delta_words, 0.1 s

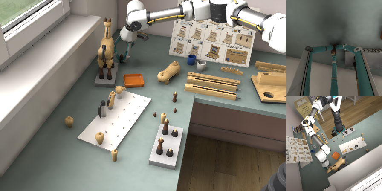R -74 771 1332, -22 95 22, -63 4 -78, 8, tips 0 -10 198, 9 6 198, -9 6 198. Base. Camera 1535, 3 60 80, 100 -5 0

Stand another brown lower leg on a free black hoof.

R right 1 up 7 near 2 tipaway 0 close 2t500515495i480488491m520488491 B500500500
